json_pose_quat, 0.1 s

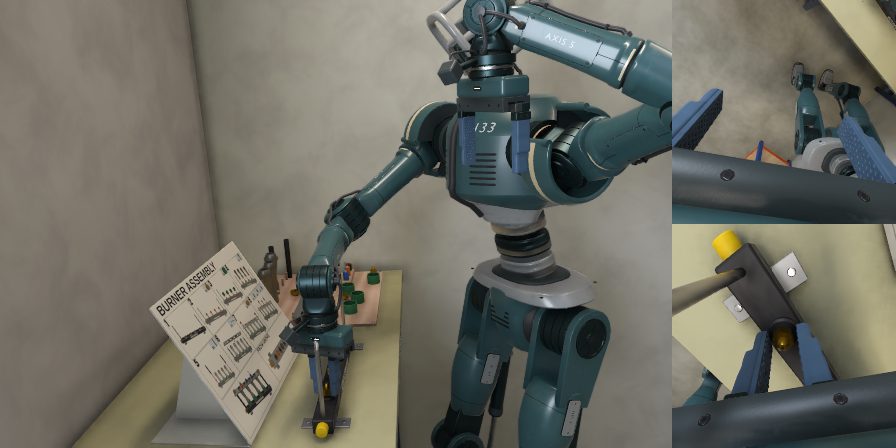R 495 58 45, 1 4 -100, 65 -76 -2, 25. L 290 308 475, 1 0 -100, 0 -100 0, 110. Base. Camera 842 1045 615, -36 -90 -24, -92 39 -8
{"right": {"position": [0.495, 0.058, 0.045], "rotation": [0.018, -0.938, -0.346, -0.014], "gripper": 0.025}, "left": {"position": [0.290, 0.308, 0.475], "rotation": [0.002, -1.000, -0.001, -0.003], "gripper": 0.110}, "base": [0.000, 0.000, 0.000]}

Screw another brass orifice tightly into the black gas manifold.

{"right": {"gripper": 0.000}}
